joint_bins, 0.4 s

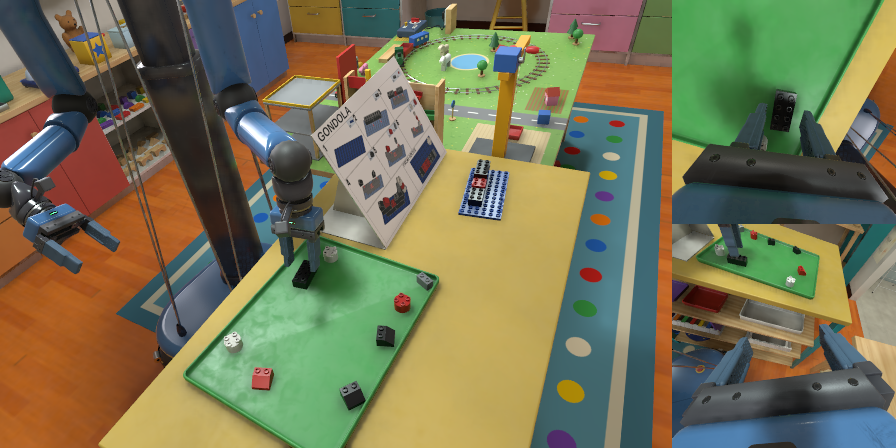R joints -1 -15 107 55 -72 81, 417 -38 139, 33 78 -53, 92 -15 35, 94. L joints 31 -8 105 7 -90 132, 378 363 55, 16 -5 -99, -29 -96 0, 48. Torso joints 735. Base. Camera 1035 551 709, -76 -12 -64, -6 99 -12

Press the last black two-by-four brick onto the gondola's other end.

128 128 128 128 128 128 255 129 129 110 128 145 125 21 128 128 128 128
